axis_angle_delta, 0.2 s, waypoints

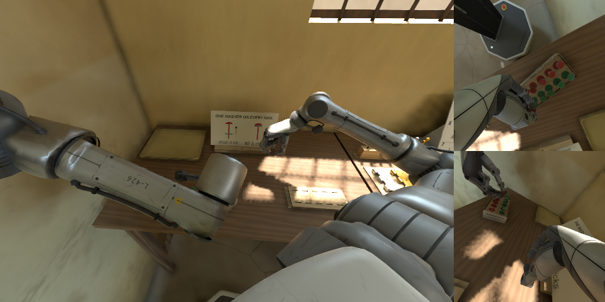R 419 -468 918, -8 8 -99, 72 70 0, 5, tips 17 36 122, 19 66 124, 7 47 80, -11 44 71. L 404 -215 946, 77 -45 -45, 43 -16 89, 2, tips 17 -41 134, 26 -61 135, 7 -58 136, -11 -46 60. Base. Head -34 43. Camera 122 -51 1384, 60 -41 -68, -57 -82 0

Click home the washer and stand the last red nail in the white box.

right position: 0.0 0.0 0.0; gripper: 0.5; thumb: 0.0 0.0 0.0; middle: 0.0 0.0 0.0; ring: 0.0 0.0 0.0
left position: -1.1 0.0 -0.6; rotation: -0.09 -0.99 -0.15 10.3; gripper: 0.0; thumb: -0.2 -1.3 -0.5; index: -0.2 0.6 -0.3; middle: -0.1 0.7 -0.3; ring: 0.0 0.1 0.1
base: 0.0 0.0 0.0
